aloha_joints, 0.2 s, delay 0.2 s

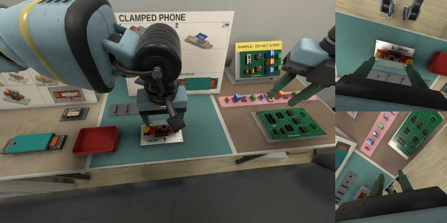R joints 144 72 -86 127 110 -104 97, 380 -323 179, 0 0 -100, -63 -78 0, 38. L joints 137 13 -94 112 -78 84 98, 388 -12 95, 0 0 -100, 0 100 0, 86. Torso joints 320. Base. Camera 212 -7 406, 56 -6 -83, -10 -99 0
[2.386, 0.220, -1.644, 1.947, -1.356, 1.466, 1.709, 0.78, 2.511, 1.256, -1.506, 2.223, 1.920, -1.823, 1.697, 0.35, 0.320, 0.000, 0.000, 0.000]

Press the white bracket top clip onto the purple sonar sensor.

[2.428, 0.221, -1.596, 1.919, -1.296, 1.513, 1.687, 0.78, 2.511, 1.256, -1.507, 2.223, 1.920, -1.823, 1.696, 0.35, 0.320, 0.000, 0.000, 0.000]
